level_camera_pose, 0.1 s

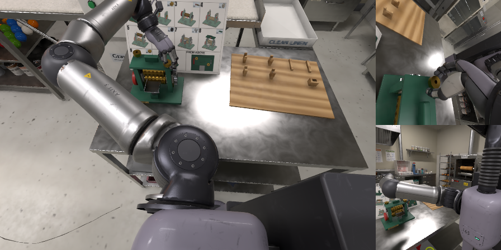R -71 406 488, 0 100 0, 73 0 -68, 37, tips 13 15 104, 19 64 105, 6 64 105, -9 34 55. Base. Head -86 60. Camera 571, 0 87 50, 100 0 0
R482601372500600500573500432037t500500500i500500500m500500500r500500500 B500500500 E500500

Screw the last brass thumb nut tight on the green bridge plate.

R482601372500600500597500474037t500499500i501500500
